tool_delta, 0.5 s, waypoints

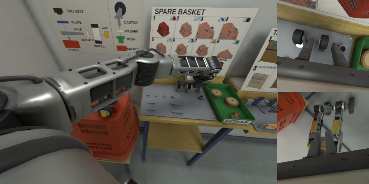R 345 277 24, -54 84 3, 67 45 -59, 13. L 283 416 483, 4 87 48, 99 1 -10, 44. Base. Head 35 44. Camera 1248, 0 69 72, 100 0 0

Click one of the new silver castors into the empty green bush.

R500500500499500500500 L500499500499500500456 E499500
